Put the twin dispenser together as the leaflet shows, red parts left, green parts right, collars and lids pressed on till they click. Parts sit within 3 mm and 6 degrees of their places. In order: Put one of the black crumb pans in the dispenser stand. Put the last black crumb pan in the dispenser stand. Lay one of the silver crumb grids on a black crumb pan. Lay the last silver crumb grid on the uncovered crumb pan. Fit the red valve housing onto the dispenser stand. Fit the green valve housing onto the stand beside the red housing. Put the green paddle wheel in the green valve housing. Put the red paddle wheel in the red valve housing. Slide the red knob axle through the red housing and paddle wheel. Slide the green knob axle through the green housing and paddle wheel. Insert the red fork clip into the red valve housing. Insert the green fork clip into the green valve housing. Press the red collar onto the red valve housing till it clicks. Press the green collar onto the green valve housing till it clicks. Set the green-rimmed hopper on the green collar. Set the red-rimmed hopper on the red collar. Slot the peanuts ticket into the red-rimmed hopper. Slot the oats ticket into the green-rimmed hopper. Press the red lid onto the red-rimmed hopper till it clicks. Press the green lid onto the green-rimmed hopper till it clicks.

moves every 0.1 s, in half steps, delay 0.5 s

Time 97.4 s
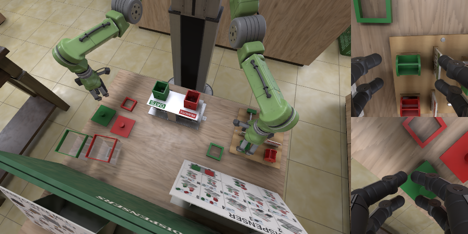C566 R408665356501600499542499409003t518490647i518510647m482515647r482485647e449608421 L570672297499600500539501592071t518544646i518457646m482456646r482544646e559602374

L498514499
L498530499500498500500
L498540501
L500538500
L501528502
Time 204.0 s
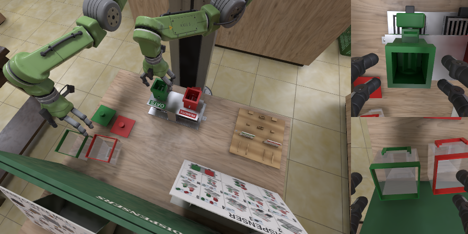C566 R394646305495596473596497473120t518432646i518568647m482568647r482432647e435592390 L479646355501600500593499464080t519548646i518452646m482452646r482548646e544594395

hold
hold
hold
hold
hold
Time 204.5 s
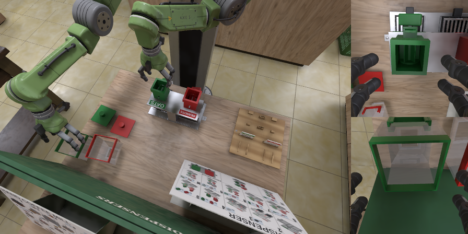C566 R385656295491593465596500474120t518432646i518568647m482568647r482432647e430590384 L479638355501600500593499464080t519548647i518452646m482452646r482548646e543591395

R504498501 L502500501
hold
hold
L502500501
hold
R501508504t500506500i500495500m500495500r500505500e498490499
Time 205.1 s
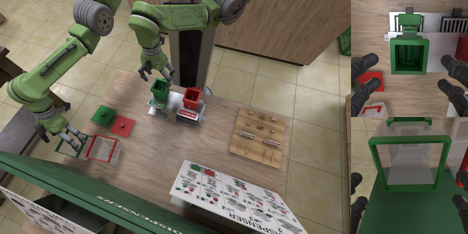C566 R385656295490593464596500473120t518432646i518568647m482568647r482432647e430591384 L479638355501600500593499464080t519548647i518452646m482452646r482548646e543591395

R502526506498500501500
R503538505t500505500
R503544505t500502500i500496500m500496500r500504500
R502534501t500502500i500496500m500496500r500504500
R502526501i500496500m500496500r500504500
R502514501t500503500i500496500m500495500r500504500
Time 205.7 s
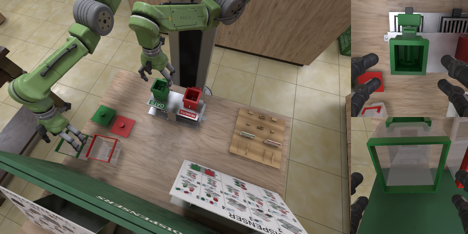C566 R386657295490593464596500474115t518435647i518565647m482566647r482434647e430590384 L479638355501600500593499464080t519548647i518452646m482452646r482548646e543591395

Rt500503500i500496500m500495500r500504500
Rt500503500i500496500m500495500r500505500
Rt500503500i500495500m500495500r500505500
Rt500503500i500501500m500501500r500499500
Rt500500501i500499500m500499500r500501500
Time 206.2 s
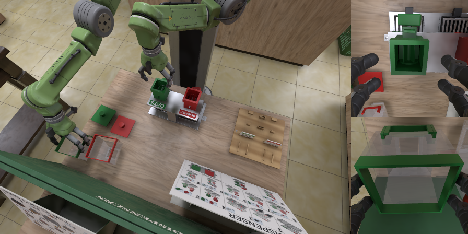C566 R386666295490593464596500474104t518439647i518559647m482560647r482440647e430592384 L479638354501600500593499464080t519548647i518452646m482452646r482548646e543591395

R502494501t500513501i500478500m500478500r500522500
R502488501t500528499i500456495m500456495r500544495
R502476501t500540495i500442487m500442487r500558487
R501466502
R503462503
R503464503
R502472501
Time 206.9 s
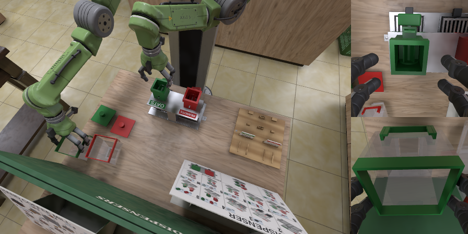C566 R386666295490593464596500473096t518443647i518556647m482556647r482444647e430592384 L479638354501600500593499464080t519548647i518452646m482452646r482548646e543591395

R501484502
hold
hold
R502498501
R508486508 L505500488501496502500
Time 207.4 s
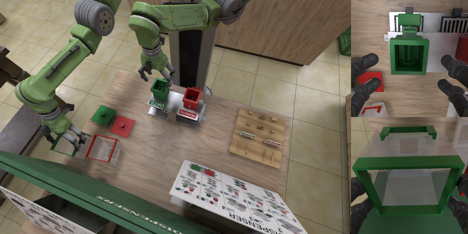C566 R386659295490592463596500473093t519445647i518554647m482554647r482445646e431591385 L479638355501600500593499464080t519548647i518452646m482452646r482548646e543591395

R516464522501500502500 L511502464503492503500
R526438536502498506500 L522504436505488505500
R536422548500498508500 L535504416505486505500
R548412549500498508500 L552504407503488505500
R558410545500500506500 L569502411
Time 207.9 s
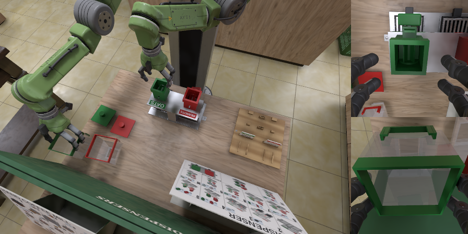C566 R386658295490593464596500473093t519445647i518554647m482554647r482445646e431591385 L479638354501600500593499464080t519548647i518452646m482452646r482548646e543591395

R568414536499502504500 L582504420497500503500
R580422528496506501500 L590502428494504502500
R591434529496506499500 L594502435494508500500
R598446534498506499500 L598502440491510498500
R600458541497506497500 L598504442493510496500
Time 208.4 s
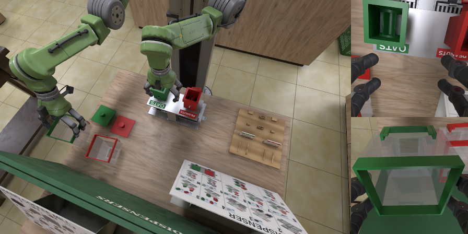C566 R394640305485592463597505474093t519445647i518554647m482554647r482445646e438594395 L487639335496600505596505474080t519548647i518452646m482452646r482548646e541591389

R600464548e536506548 L598504442493508496500e506504490
R598472556499504496500 L598506442495506495500
R597476561500504494500 L596508443498504494500
R596480563500502494500 L583508448500502494500
R594480564 L564506460
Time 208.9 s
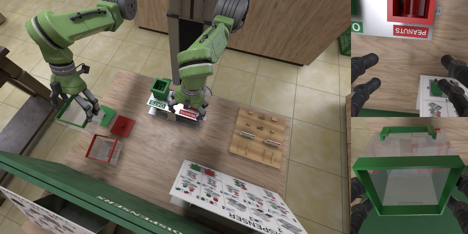C566 R415623313482590460595506469093t519445647i518554647m482554647r482445646e449593406 L510640317495600501595505469080t519548647i518452646m482452646r482548646e544594385

R594482566501502496500 L541504474499500496500
R592484571500502494500 L520502490
R592486572
R592488572502500493500
R590492571502500493500
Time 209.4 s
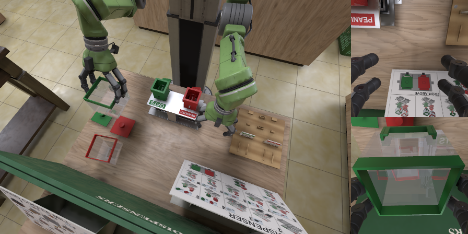C566 R440617328484590459594502466093t519445647i518554647m482554647r482445646e457594421 L533642303498600501594502465080t519548647i518452646m482452646r482548646e547594378

R587496570502500493500
R579502562
R561508548501500496500
R537510531501500496500
R517506516
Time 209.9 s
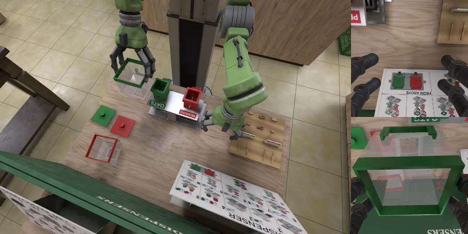C566 R464613345486590459594498465093t519445647i518554647m482554647r482445646e458591437 L537643301500600500594501465080t519548647i518452646m482452646r482548646e548594375

R504500507501500498500
hold
Re511542480 Le500514494
hold
hold
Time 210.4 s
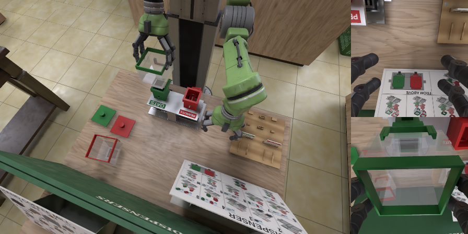C566 R479614357489591459594495465093t519445647i518554647m482554647r482445646e453589444 L537643300500600500594500465080t519548647i518452646m482452646r482548646e548594375

hold
hold
hold
R499498504 L499496504
hold
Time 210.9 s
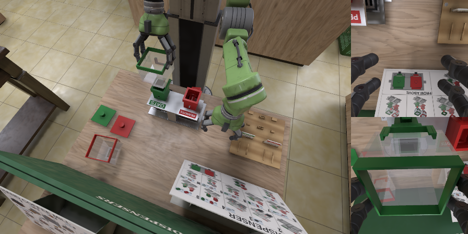C566 R479614357490591460594495465093t519445647i518554647m482554647r482445646e454594442 L537643300500600500594500465080t519548647i518452646m482452646r482548646e548595375

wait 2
R501504502
R499510502
R499510502
R499508502498502501500
R501508504
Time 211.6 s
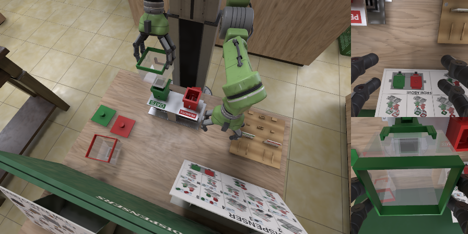C566 R479614357490591460594495465093t519445647i518554647m482554647r482445646e454594442 L537643301500600500594500465080t519548647i518452646m482452646r482548646e548595375

R499510504
R500508506
R498504507
R498500509
R498500507502500501500
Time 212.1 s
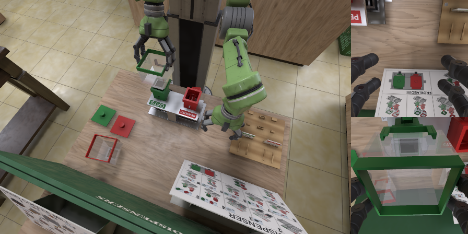C566 R479617357489591459593495464093t519445647i518554647m482554647r482445646e454595443 L537643301500600500594500465080t519548647i518452646m482452646r482548646e548595375

R501502502
R501506498505500503500e503498495 Le499508496
R504508493507500502500
R506508490507500504500
R506508490507500504500
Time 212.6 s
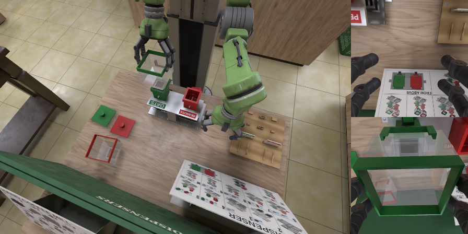C566 R478618358489591459593495464093t519445647i518554647m482554646r482446646e453596444 L537643301500600500594500465080t519548647i518452646m482452646r482548646e548595375

R503508495
R502504499
hold
hold
hold
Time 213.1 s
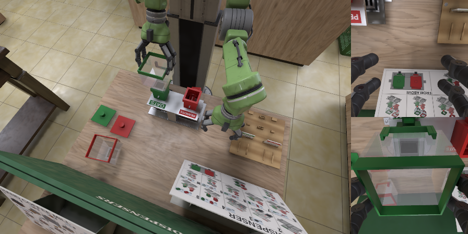C566 R479621356487592464593499464093t519446647i518554647m482554646r482446646e455595441 L537643300500600500594500465080t519548647i518452646m482452646r482548646e548596375

hold
R501504502t500528498i500455494m500455494r500544494
Rt500510501i500484501m500484501r500516501
Rt500499500i500501500m500501500r500499500
Rt500499500i500501500m500501500r500499500
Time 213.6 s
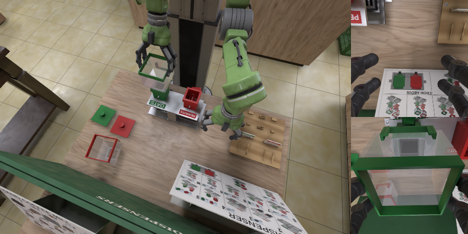C566 R479621355486593465593500464093t519445647i518554647m482554646r482446646e456595439 L537643301500600500594500465080t519548647i518452646m482452646r482548646e548596375

Rt500499500i500502500m500502500r500499500
R501504502t500498500i500502500m500502500r500499500
Rt500494500i500505500m500505500r500495500
R501496502t500489500i500510500m500510500r500489500
R501474504r500489500
R499452502t500495500r500494500
R492442494
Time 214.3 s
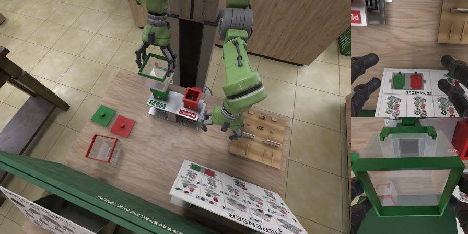C566 R479622355486593465593500464098t518443647i518557646m482557646r482443646e456595439 L537643301500600500594500465080t519548647i518452646m482452646r482548646e548596375

R483444482502498499500
R462458459501498498500
R444476438
R432496425501498498500
R429506422
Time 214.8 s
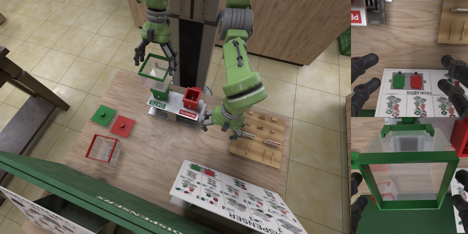C566 R480617355486593465593500464120t518432647i518567647m482567646r482431646e456593439 L537643301500600500594500465080t519548647i518452646m482452646r482548646e548596375

R427516420499498498500 L499498502
R427522422499498498500
R430528424501496498500
R432530425501496498500
R435538427504494499500
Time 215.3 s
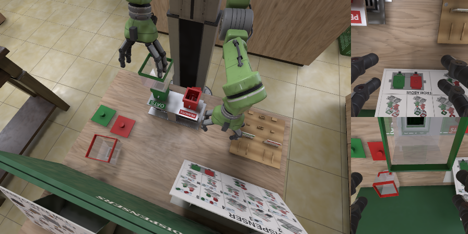C566 R469609343489594467594499466120t518432647i518568646m482568646r482432646e460589428 L537643301500600500594500465080t519548647i518452646m482452646r482548646e548596375

R436544430506494498500
R439554434506494498500
R442560437506492498500
R443566441506492498500
R443568443506494500500
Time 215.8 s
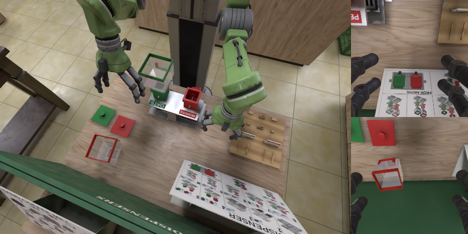C566 R451615323492595469595497468120t518432647i518568646m482568646r482432646e458590411 L537642301500600500594500465080t519548647i518452646m482452646r482548646e548596375

R441570443502494501500
R442568445501494502500
R443572451499496504500
R451574457497498505500
R469568471
